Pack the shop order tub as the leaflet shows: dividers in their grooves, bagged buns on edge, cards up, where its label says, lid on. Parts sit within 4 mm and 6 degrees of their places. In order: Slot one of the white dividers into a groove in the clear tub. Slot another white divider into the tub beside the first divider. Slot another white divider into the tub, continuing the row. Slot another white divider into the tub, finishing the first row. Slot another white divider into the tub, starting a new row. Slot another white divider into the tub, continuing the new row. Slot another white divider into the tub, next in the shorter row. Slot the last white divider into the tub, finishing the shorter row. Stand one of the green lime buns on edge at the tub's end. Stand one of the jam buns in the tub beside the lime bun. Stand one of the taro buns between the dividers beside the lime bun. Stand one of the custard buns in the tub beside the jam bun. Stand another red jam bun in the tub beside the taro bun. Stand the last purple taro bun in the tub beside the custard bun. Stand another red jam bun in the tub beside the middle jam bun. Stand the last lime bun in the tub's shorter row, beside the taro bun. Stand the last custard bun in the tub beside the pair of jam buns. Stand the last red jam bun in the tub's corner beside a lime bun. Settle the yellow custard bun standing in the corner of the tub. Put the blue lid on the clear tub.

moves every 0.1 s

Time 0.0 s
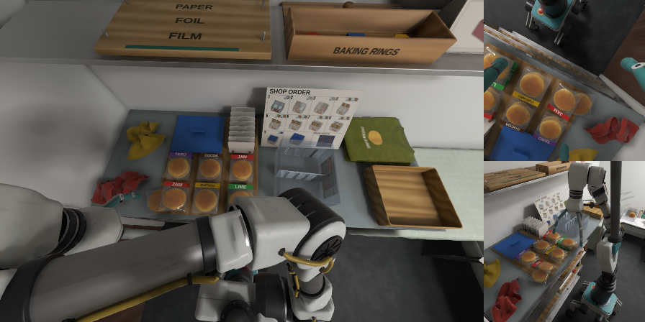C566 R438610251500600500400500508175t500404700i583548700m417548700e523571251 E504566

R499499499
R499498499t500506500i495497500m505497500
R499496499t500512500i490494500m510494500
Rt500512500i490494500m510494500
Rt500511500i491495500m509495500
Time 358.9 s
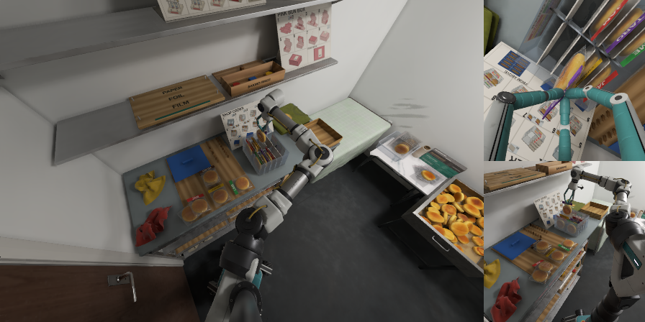C556 R534700446489597523416503447002t500492699i506504699m494504698e578639344 E432556

R500548498m500499500e501512502
R501547499i499498500m499500501e500513503
R501546499t500501500i500499500
R502543500
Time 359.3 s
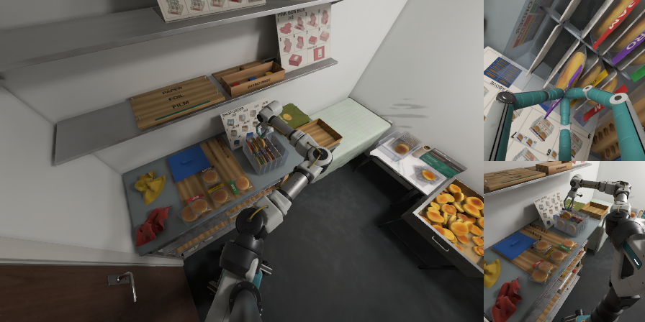C556 R534717446489597523415503447003t500492700i506504699m494505699e579643343 E432556

R502536500
R502528499
R500518499
R499511498
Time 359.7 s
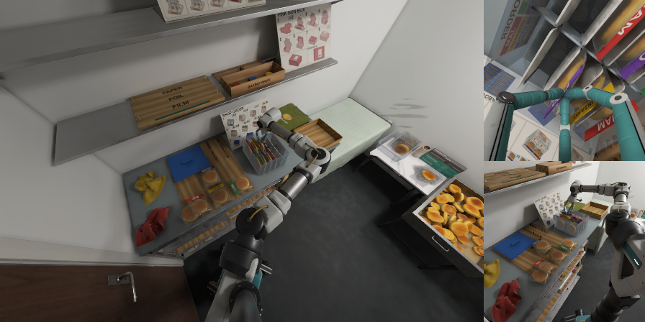C556 R535727447489597523415503447003t500492700i506504699m494505699e578644344 E432556

R498506498
R497504497
R497502497
R497501497
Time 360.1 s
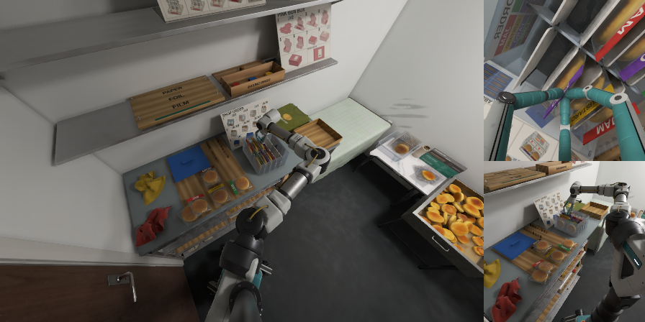C556 R534729446489597523415503447003t500492700i506504699m494505699e578644344 E432556

R498500498m499499500
hold
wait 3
Rm499500500
Rt500497499i504501500m496501500
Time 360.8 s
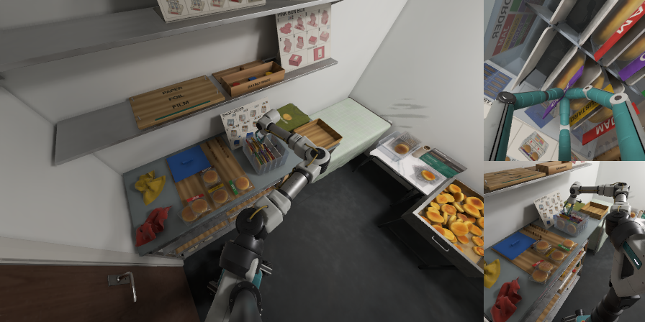C556 R534729446489597523415503447003t500492700i506504699m493505699e578644344 E432556

Rt500493500i507503501m494503501
Rt500492500i507504501m494503500
hold
Rt500498500i502501500
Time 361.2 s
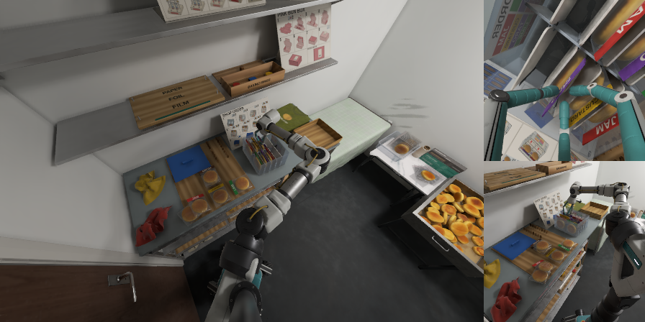C556 R534729446489597523415503447019t500484700i513508700m487508699e578644344 E432556

hold
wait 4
R500496498
R500492498
R500487497
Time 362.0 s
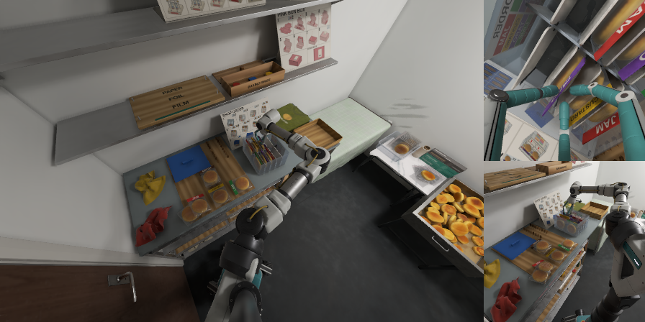C556 R534728446489597523415503447020t500483700i514508700m486508699e578644344 E432556

R500483497
R500480497
R500482497
hold
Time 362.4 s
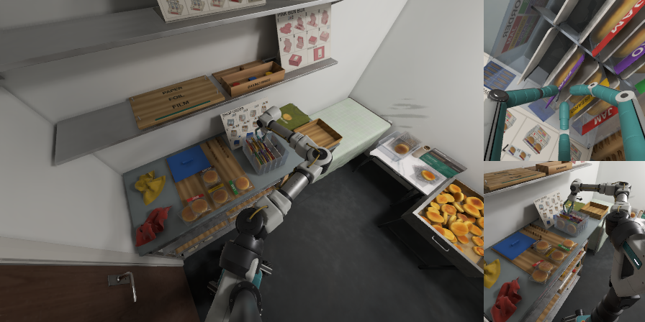C556 R534723446489597523415503447020t500483700i514508700m486508699e579643343 E432556

hold
hold
hold
R500500500497501499500
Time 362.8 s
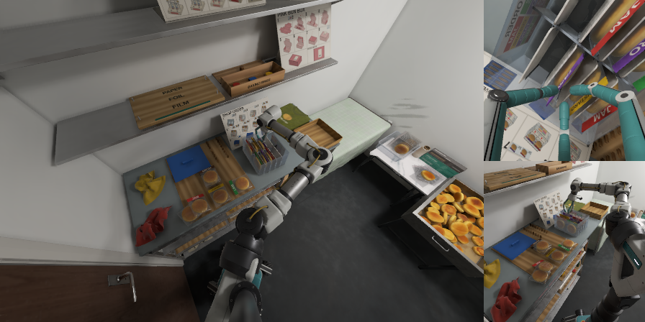C556 R534722446489597523415503447020t500483700i514508700m486508699e579643343 E432556

R500501501494502497500
R500503503490503495500
R501505504488504494500
R500509503488503494500
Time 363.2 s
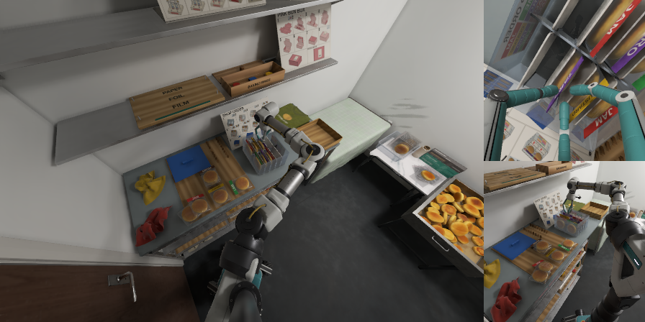C556 R535723446493599514414501449020t500483700i514508700m486508699e573643349 E432556

R500512502491502495500
R500515501495501497500
R500517500
R500513499
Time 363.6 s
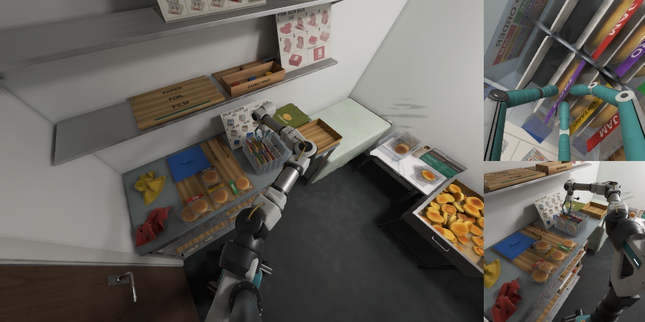C556 R535729446498600505413501451020t500483700i514508700m486508699e568645354 E432556

hold
hold
hold
hold
Rt500505500i495497500m504498500
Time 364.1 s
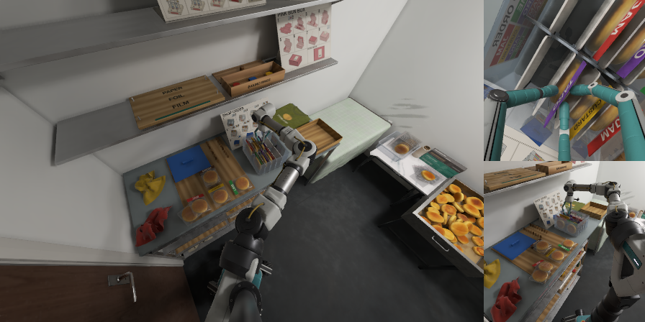C556 R536730446498600505413501451019t500484700i514508700m486508699e567645354 E432556

hold
Rt500505500i495497500m504498500
Rt500501500i499499500m501499500
Rt500503499i496498499m503498499
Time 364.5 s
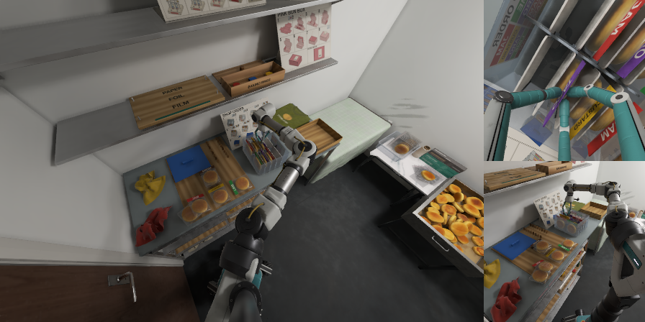C556 R536730446498600505413501451009t500489700i509505700m490506699e568645354 E432556

Rt500502500i499500500m501499500
Rt500503499i496498499m503498499
hold
Rt500502499m503498499
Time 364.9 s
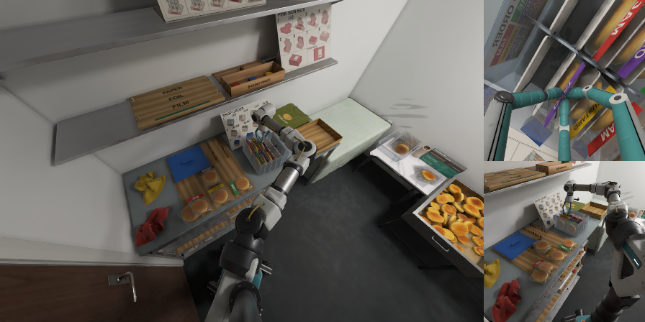C556 R536730446498600505413501451004t500491699i506504699m492504699e568645354 E432556

hold
hold
Ri498498499
R499497498
R499495498
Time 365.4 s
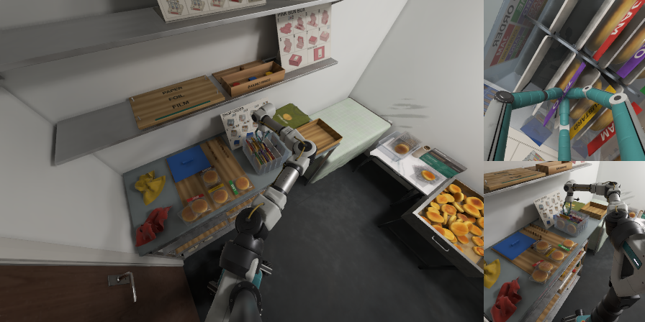C556 R535730446498600505413501451003t500491699i506504699m493504698e568645354 E432556

R499492499500501500500
R499490500
R499489501500502500500
R498491501500503500500
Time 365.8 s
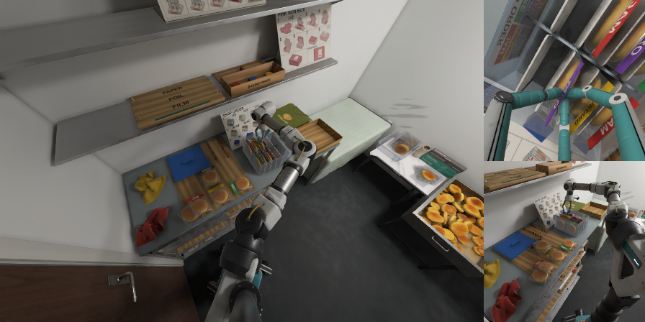C556 R535727447498600505412501452003t500491699i506504699m493504698e567645354 E432556

R498493502500503500500
R497495501500503500500
R498497501
hold
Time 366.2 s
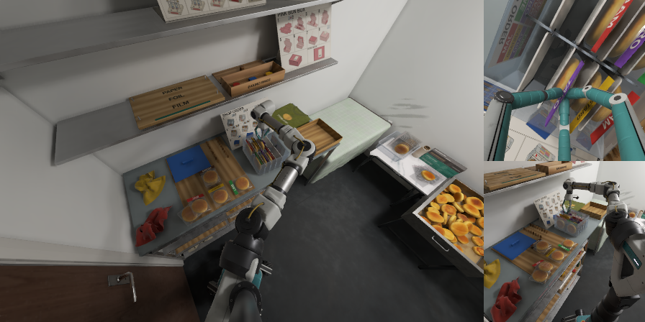C556 R535726448498600505411501455003t500491699i506504699m493504698e566645355 E432556

hold
hold
hold
hold
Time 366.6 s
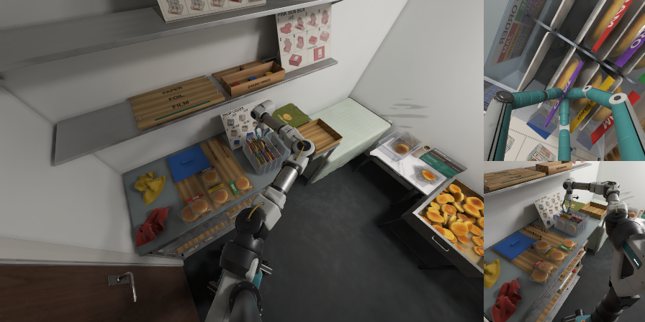C556 R535726448498600505411501455003t500491699i506504699m493504698e566645355 E432556

hold
hold
hold
hold
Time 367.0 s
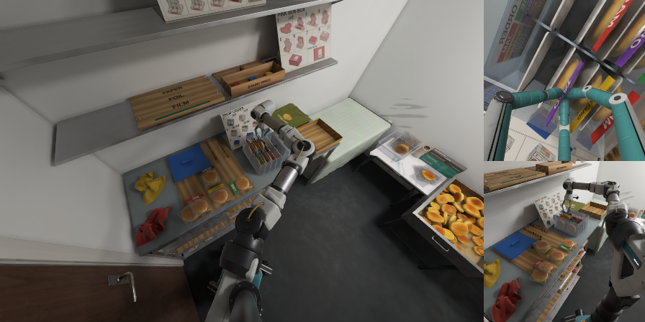C556 R535726448498600505411501455003t500491699i505504699m493504699e566645355 E432556

hold
hold
hold
hold
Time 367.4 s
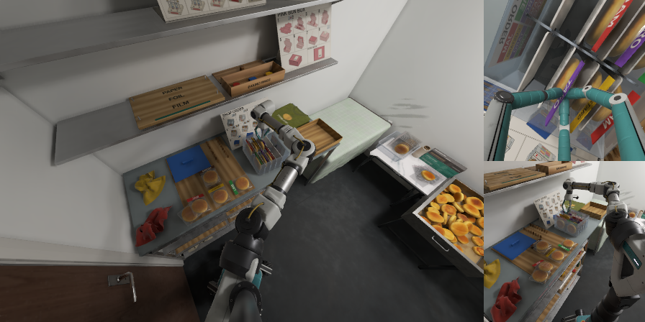C556 R535726448498600505411501455003t500491699i505504699m493504699e566645355 E432556

R500501497500501500500
R501503496500502500500
R501505495
R500505496
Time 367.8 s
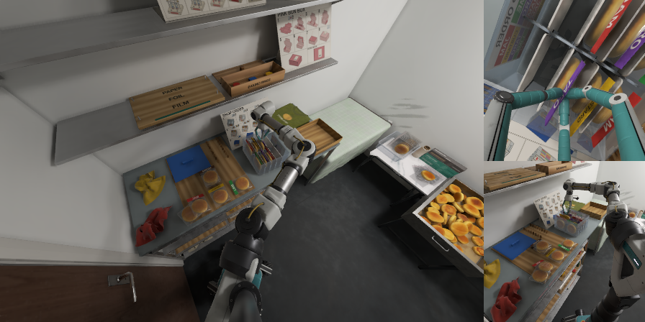C556 R535728447498600505410501457003t500491699i505504699m493504698e567645355 E432556

R498505497
R497504497
R496502497
R497501497
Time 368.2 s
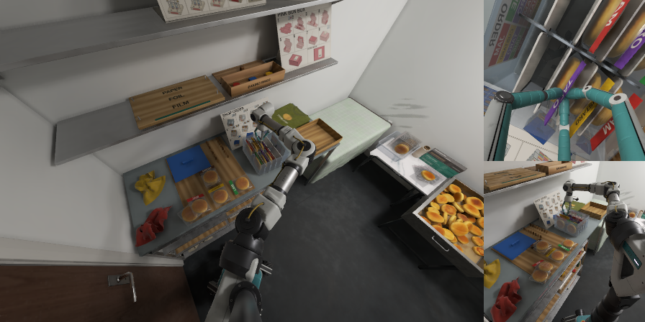C556 R534730447498600505410501456003t500491699i505504699m493504698e567645355 E432556

hold
hold
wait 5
Rm501500500
Rt500499500i502500500m498501500
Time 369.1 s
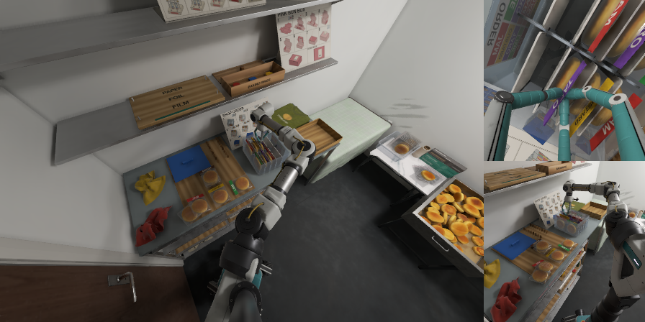C556 R534730447498600505410501457003t500491699i505504699m493504699e567645355 E432556

Rt500495501i507503501m495503501
Rt500493501i509504501m493504501
hold
hold
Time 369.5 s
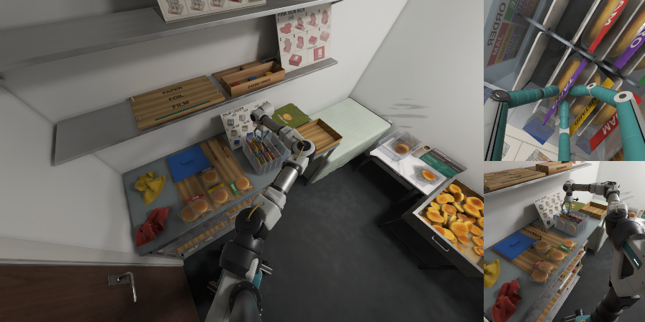C556 R534730447498600505410501457016t500485700i512507700m488507699e567645355 E432556

hold
hold
hold
hold
